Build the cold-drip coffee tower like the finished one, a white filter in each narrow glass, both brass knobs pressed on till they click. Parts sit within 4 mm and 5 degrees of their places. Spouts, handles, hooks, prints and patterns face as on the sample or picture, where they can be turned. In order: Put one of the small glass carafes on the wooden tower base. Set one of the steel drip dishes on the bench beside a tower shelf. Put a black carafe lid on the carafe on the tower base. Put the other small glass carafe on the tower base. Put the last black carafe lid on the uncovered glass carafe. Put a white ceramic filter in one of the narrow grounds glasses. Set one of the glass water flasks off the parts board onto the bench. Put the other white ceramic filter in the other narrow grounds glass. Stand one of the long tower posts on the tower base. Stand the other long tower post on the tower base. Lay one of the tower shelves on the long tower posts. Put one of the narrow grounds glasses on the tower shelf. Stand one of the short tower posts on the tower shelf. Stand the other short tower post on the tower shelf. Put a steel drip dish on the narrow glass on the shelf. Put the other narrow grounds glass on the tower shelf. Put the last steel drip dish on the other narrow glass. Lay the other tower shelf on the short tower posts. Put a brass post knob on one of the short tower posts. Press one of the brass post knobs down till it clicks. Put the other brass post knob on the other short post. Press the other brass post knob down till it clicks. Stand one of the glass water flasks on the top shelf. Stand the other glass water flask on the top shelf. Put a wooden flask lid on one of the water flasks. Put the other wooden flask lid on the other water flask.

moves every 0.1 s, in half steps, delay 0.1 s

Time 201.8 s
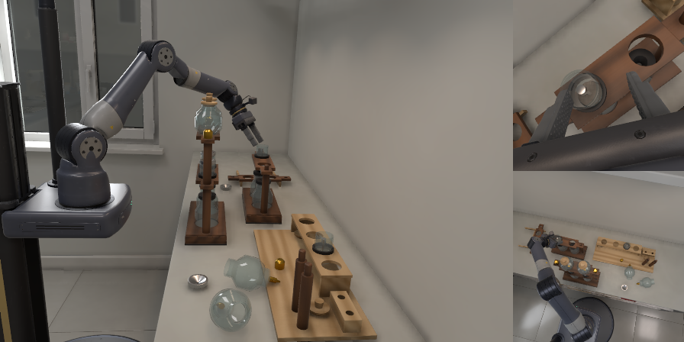C516 R505578625557580481469500405064e419501576

R508468397509520518500
R509468395509520518500
R507466394511522518500
R506468396511522518500
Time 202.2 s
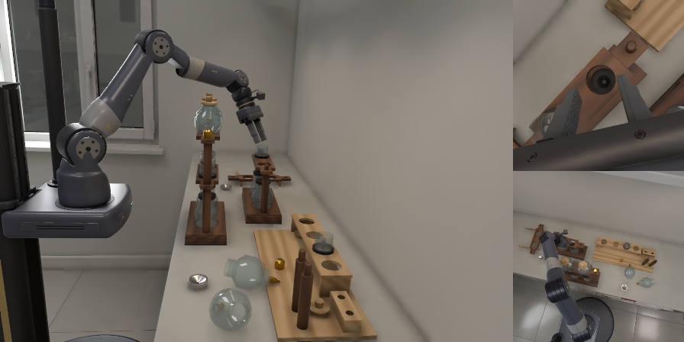C516 R507571601541589479454500411044e420494563

R508472397509520516500
R510476398508518513500
R510480393507518511500
R510488391506516508500
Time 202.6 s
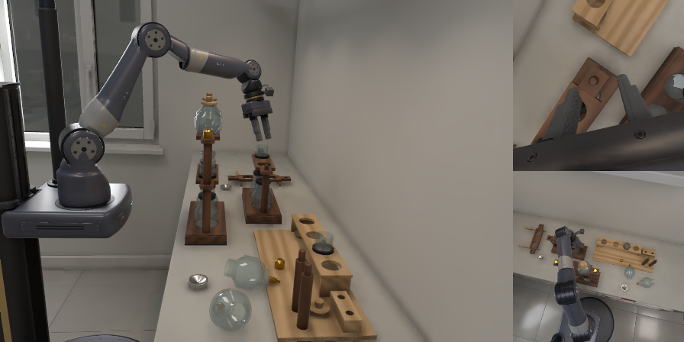C516 R509565579527594481441500419044e421490552

R513494390504514506500
R513500390503512503500
R511508394501510503500
R511516394498508499500
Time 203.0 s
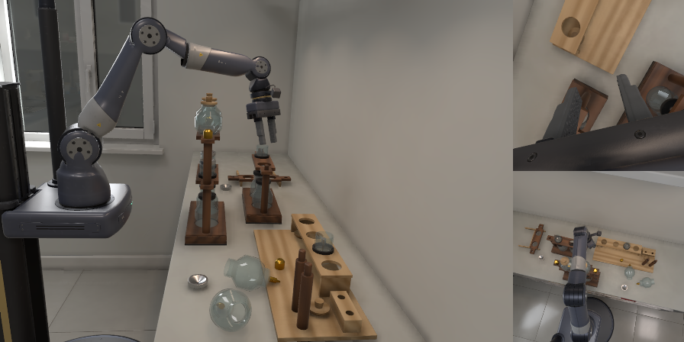C516 R512564556520596482433500426044e422488542

R513520395495508496500
R514524393496506494500
R515526395496506494500
R514528393494506494500
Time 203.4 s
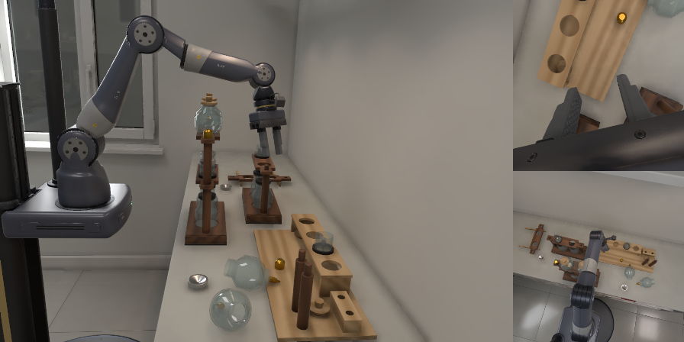C516 R515568533521596479429500430044e423488534

R515526395493506495500
R513526395493506495500
R515526397494504494500
R513528395494504494500
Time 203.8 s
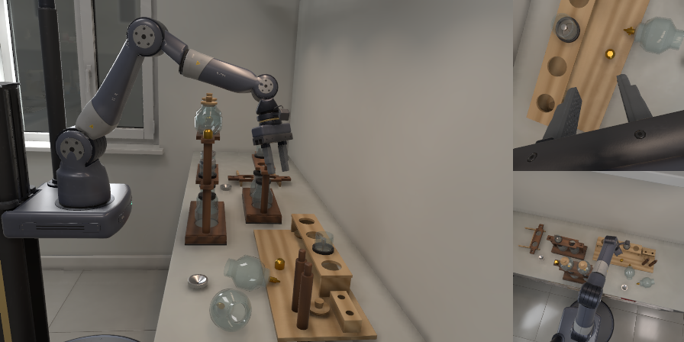C516 R519574510523594474426500433044e427490527

R513528395493506495500
R515526397495506496500
R513526395496506494500
R513526395494506494500
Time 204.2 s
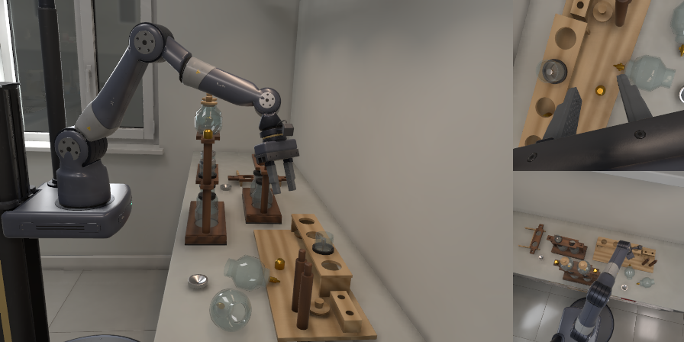C516 R523581487525592469423500436044e431494518

R513526396494506494500
R513526395493506495500
R513526396493506495500
R513526401493504495500
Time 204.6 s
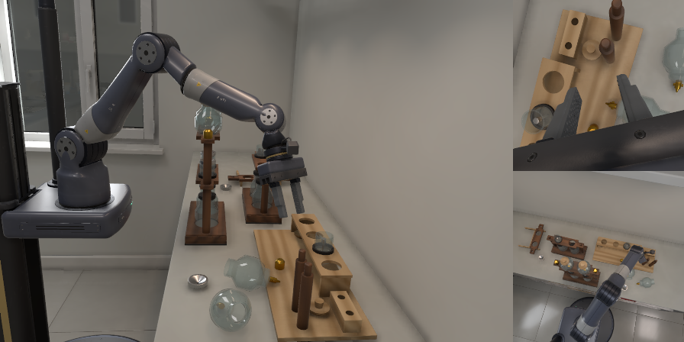C516 R526587464527590465420500440044e437500508

R512522409493504495500
R509518425495504496500
R505512449497504497500
R501504473
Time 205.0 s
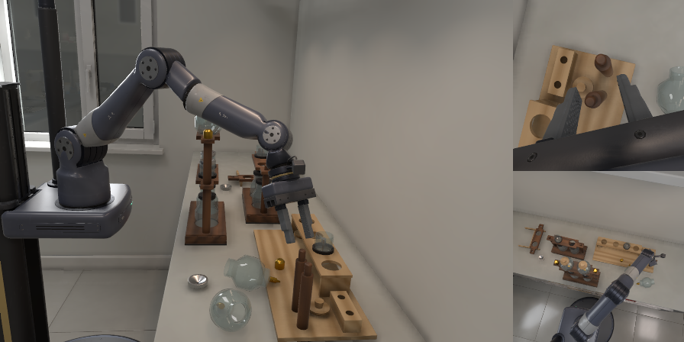C516 R529592444528587460418500442044e441509499

R499500491
R498498499
hold
hold
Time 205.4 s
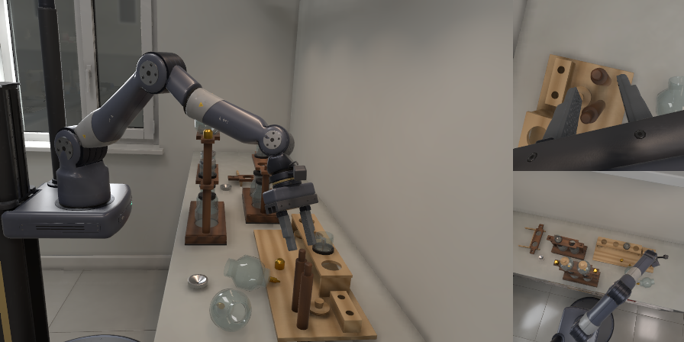C516 R529593441528587459418500443044e442511497

hold
hold
R499498504
hold
R497498503
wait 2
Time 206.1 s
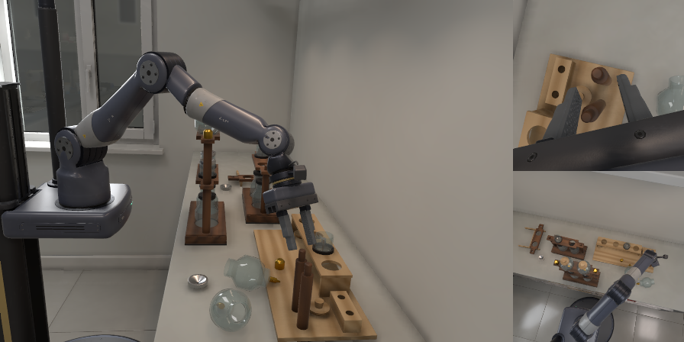C516 R529593441528587459418500443044e442510498

R502510494
R508526490
R512540483498500499500
R514546479
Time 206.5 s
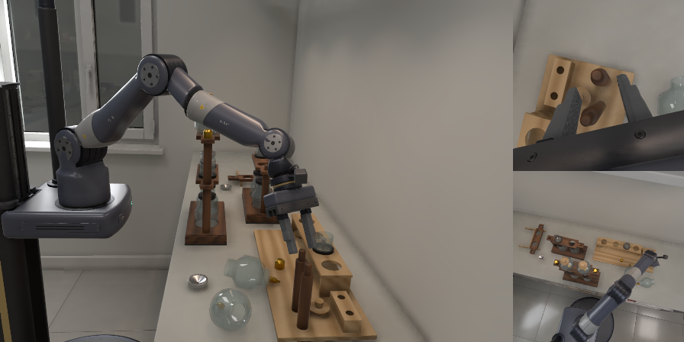C516 R530596440528587459418500443044e443512497

R510538482
R506526487501500498465
R502510494
R499504497
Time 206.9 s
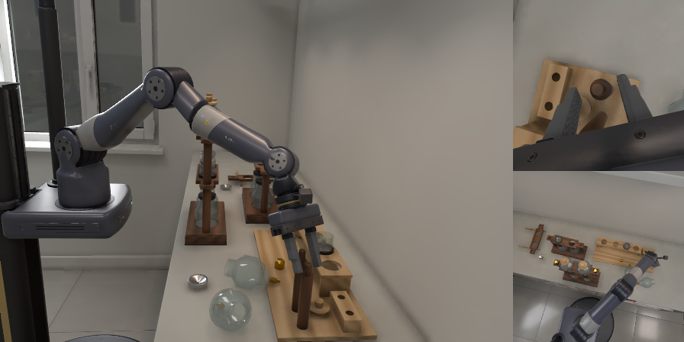C516 R533604437528587459418500443044e447519494

hold
hold
hold
hold
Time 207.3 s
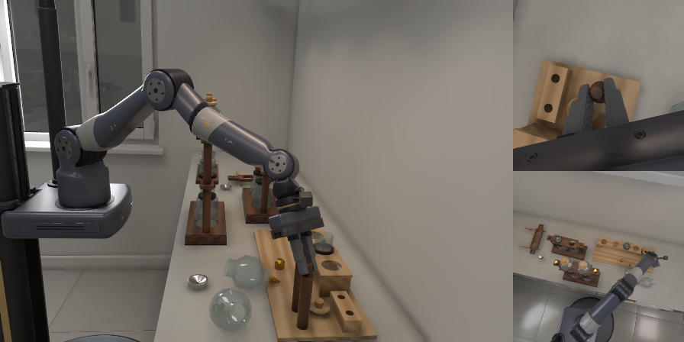C516 R533605436529586459418500443014e447520494

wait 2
R497484501
R497468501
R497452501
R499442502
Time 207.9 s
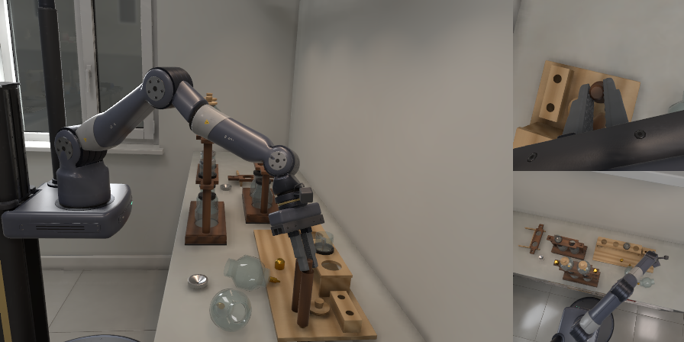C516 R533602436529586459418500443014e446518494

R506420506
R512406515498498499500
R518398521
R522396529498498499500
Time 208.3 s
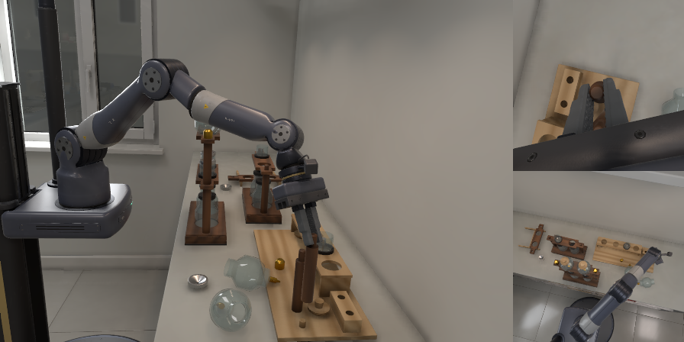C516 R535586438529586459418500443014e444513496

R522400541
R518406553498498499500
R511418567
R504428580
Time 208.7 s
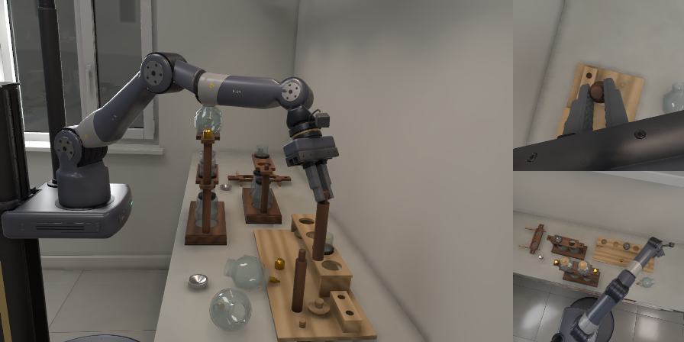C516 R540565446530586458419500441014e443510501

R496448592
R491462600
R484478607
R480488605
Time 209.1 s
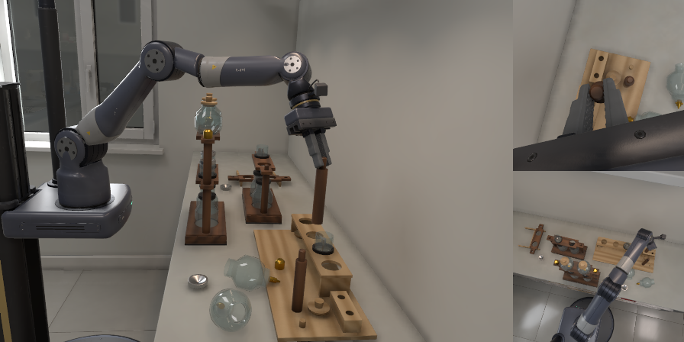C516 R539553466530585458419500441014e440503511

R480494607
R479496605
R477496609
R478494607
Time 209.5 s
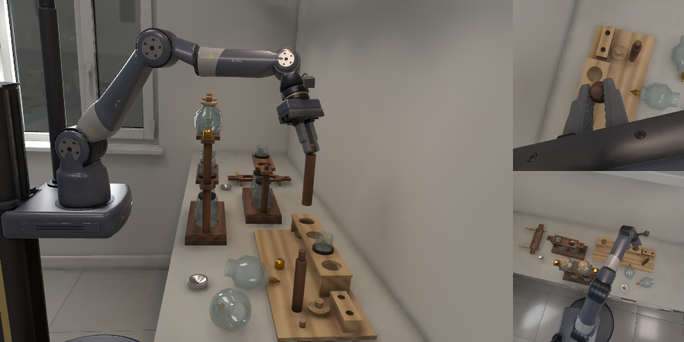C516 R536552489530585458419500441014e434496522

R479496605502500501500
R479496605
R478496607502502501500
R479496605
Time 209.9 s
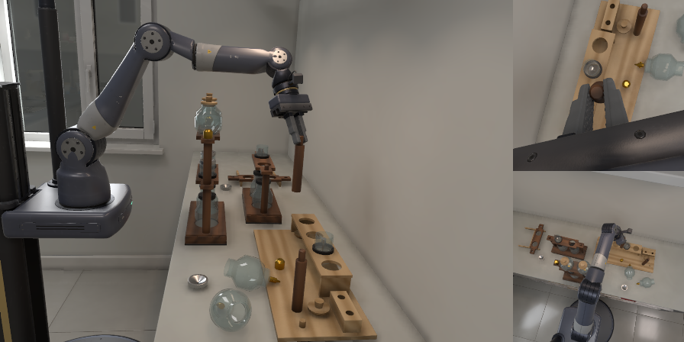C516 R532551509530586458419500441014e430492531

R478498607
R479496605
R479496603
R480496605502500501500
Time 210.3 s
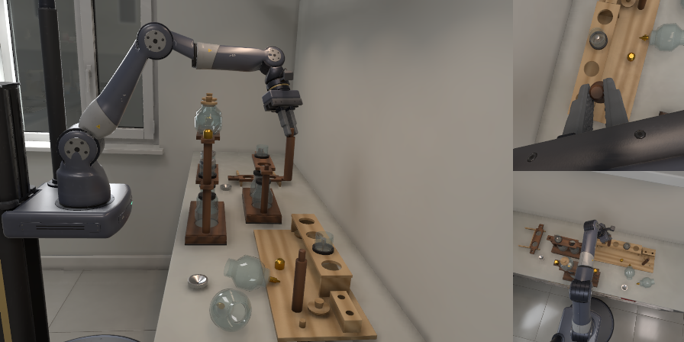C516 R527550536530586458418500442014e428492540

R480496605
R479496605
R479496605
R479496605
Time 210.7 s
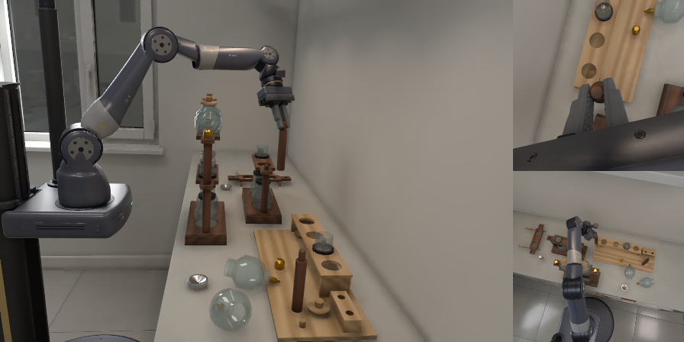C516 R522550559529586458418500442014e428494550

R479496605502502501500
R479496605
R479496597
R481496585
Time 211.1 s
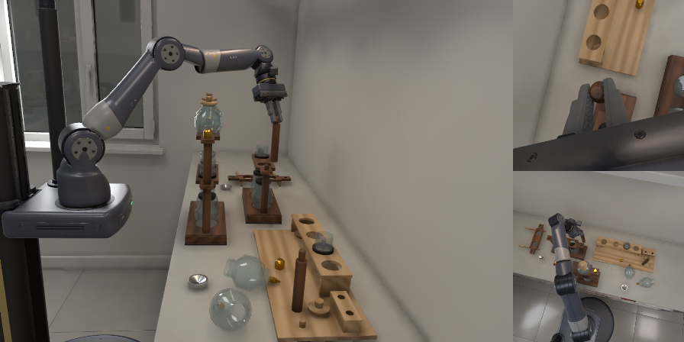C516 R518549583529586459418500443014e430500562

R487498561
R491498539
R495498515
hold
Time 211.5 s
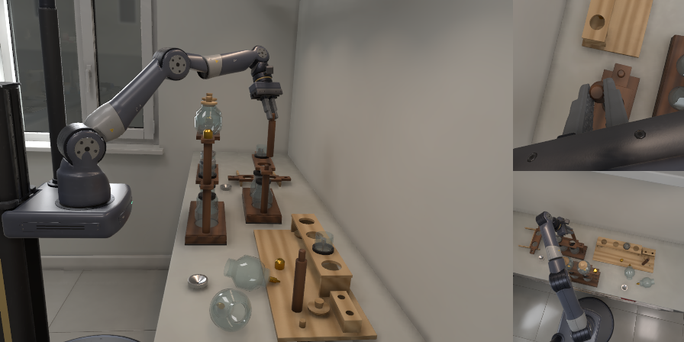C516 R515549597529586459418500443014e432507570

hold
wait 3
R498498495
R498498493
hold
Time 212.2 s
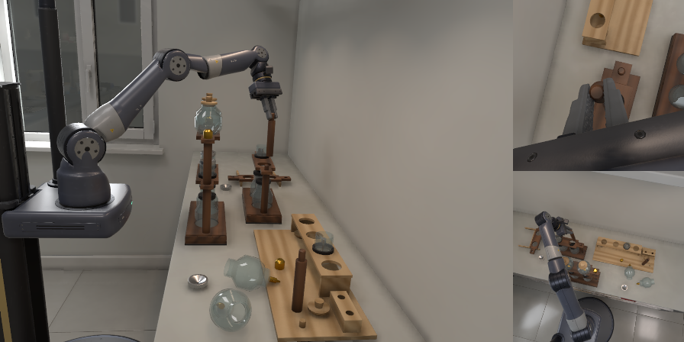C516 R515549598529587459418500443014e432507570

hold
hold
R494498485
R492500470
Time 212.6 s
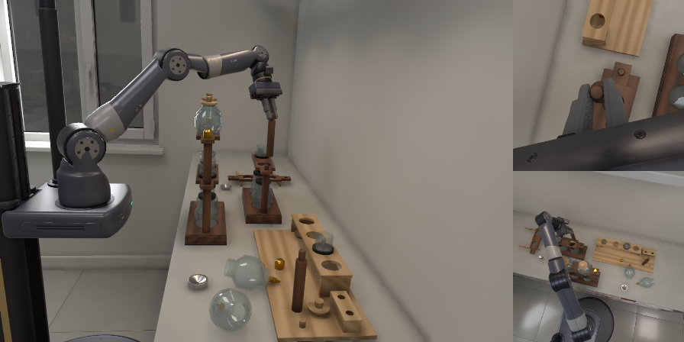C516 R515549597529586459418500443014e432507570

R489500452
R485504444499500502500
R487510453
R492516470
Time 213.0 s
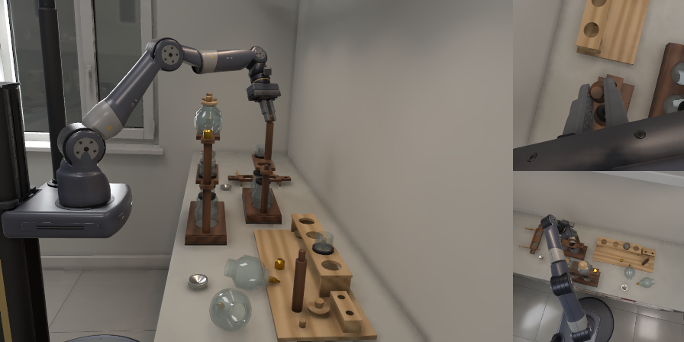C516 R513550587528587459418499443014e428500564

R497516484
R498512493
R497514497
R496516499
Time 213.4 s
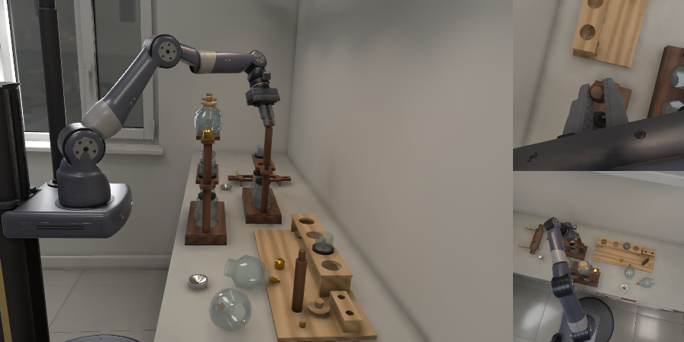C516 R513554585528587458418499443014e427498562

R499516497
R497520497
R497526497
R499528497
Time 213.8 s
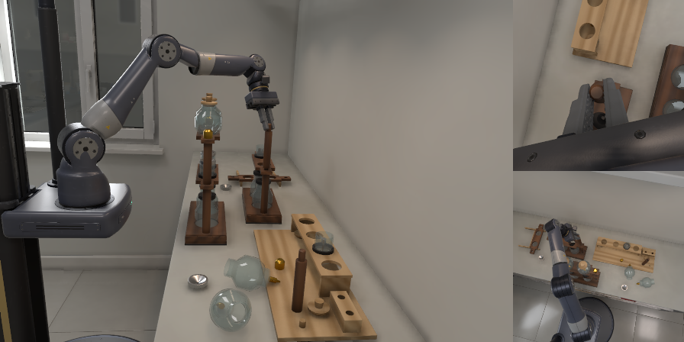C516 R513557585529586458418500443014e426498562

R499528497
R499526497
hold
R499526497
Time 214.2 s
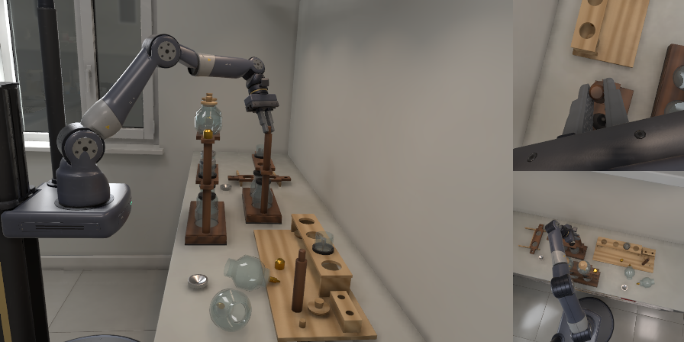C516 R512559585530586458418501443015e426498562

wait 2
R499518497
R501512498
R501506498
R498500499
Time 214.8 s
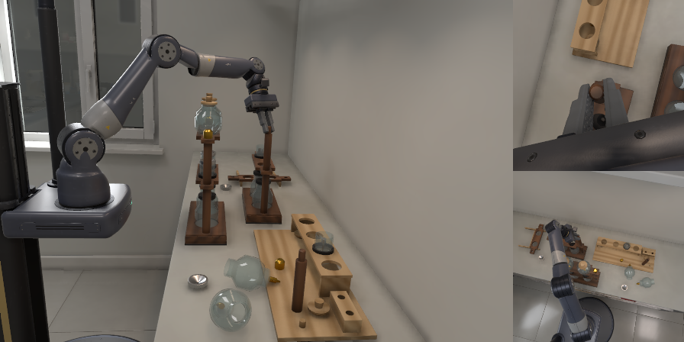C516 R513559585529586458418500443014e426498562

R496498499
R496498499501500503510
R496498499501500503505
hold
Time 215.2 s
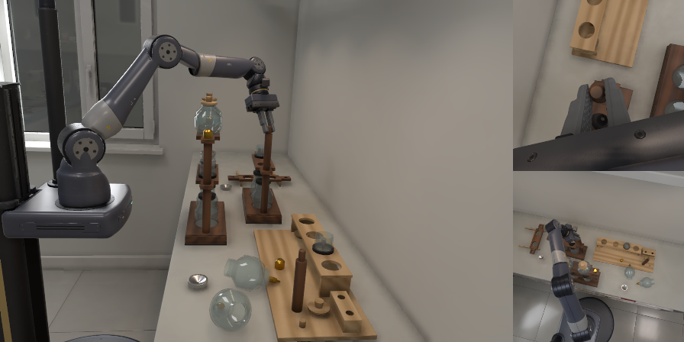C516 R513559585529586458418500443019e427498562

hold
R499498496500500500516
R499494496
R498490499
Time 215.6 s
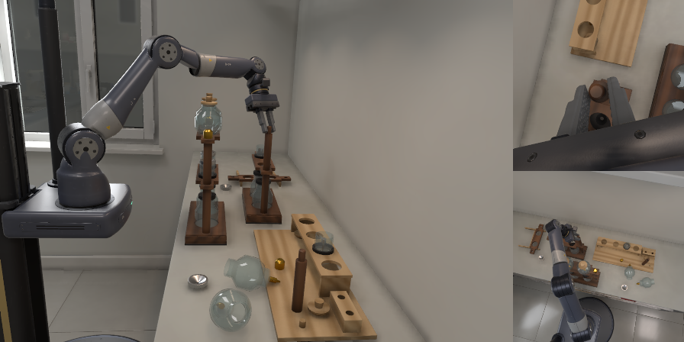C516 R513559585528586458418499443027e427498562

R494480504
R490470509
R486460510
R485454506500502500500
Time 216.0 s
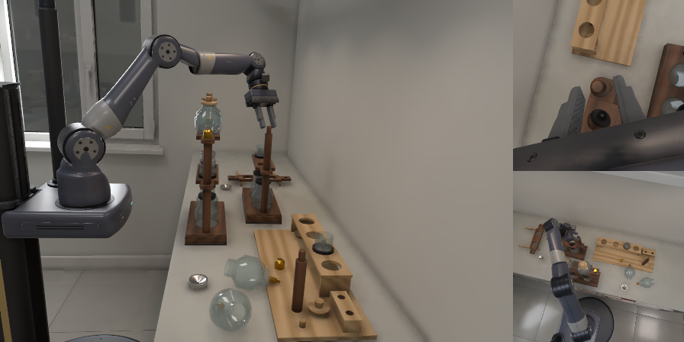C516 R512555586528586458418499443035e426498562

R491464484499504497500
R501482456497506497500
R507498424497508497500
R510508404497508497508
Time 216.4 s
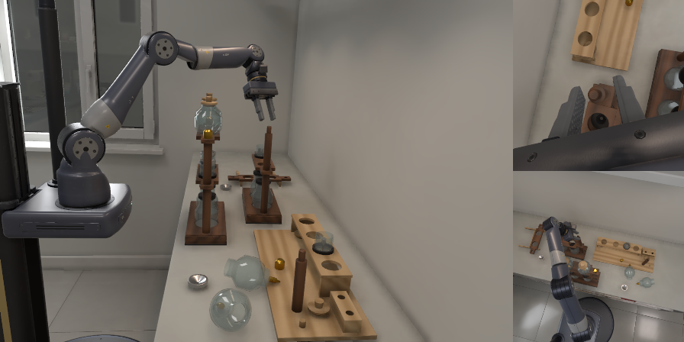C516 R511548581528585456416500446035e424496561

R511520394494504498500
R511528394494502498500
R511534396497500497500
R511536394
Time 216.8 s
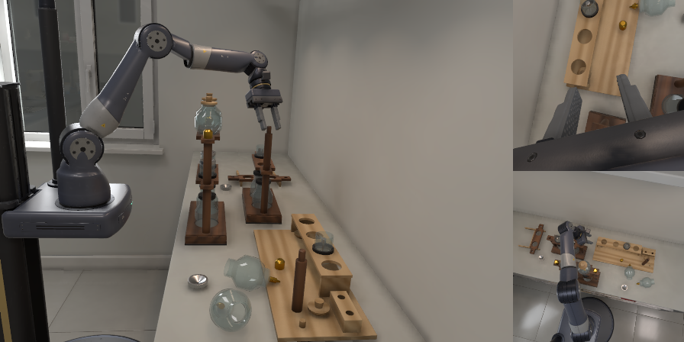C516 R514553559528583452414499449043e423491552

R510536398498498499500
R511540396496498499500
R511540396497498497500
R512538398497498497500
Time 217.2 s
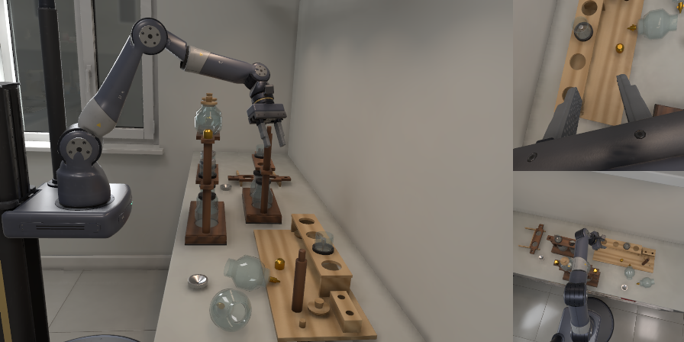C516 R517562537530582451415499447043e422489543

R511540396497498497500
R512540398
R512540398496498499500
R510540398496498499500
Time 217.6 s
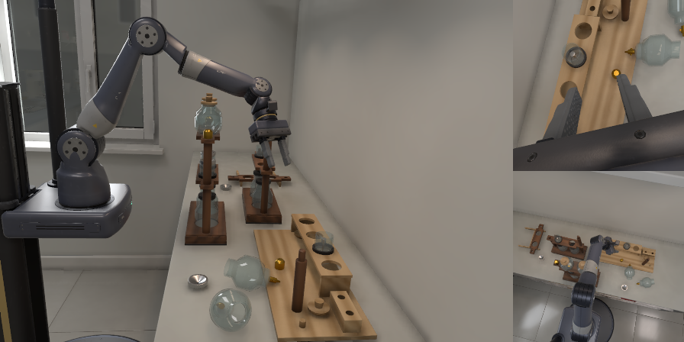C516 R519570517531581450416500446043e425489535

R509538400497498497500
R511538400
R512540398497498497500
R511540396
